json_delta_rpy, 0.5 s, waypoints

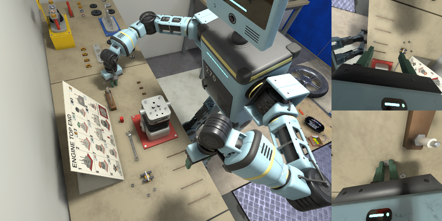R 539 -365 12, 0 1 -100, 97 26 0, 14. L 396 330 277, 0 0 -100, 100 1 0, 70. Base. Camera 653 502 920, -30 -51 -81, -91 40 8

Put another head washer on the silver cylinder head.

{"right": {"position": {"x": -14.5, "y": 31.5, "z": 46.4}, "rotation": {"roll": 0.2, "pitch": -0.3, "yaw": 0.1}, "grip": 0.00}, "left": {"position": {"x": -0.1, "y": -0.3, "z": 0.1}, "rotation": {"roll": -0.2, "pitch": 0.1, "yaw": 0.0}}, "base": {"forward": 0.7, "left": 0.0, "turn_left": 0.0}}
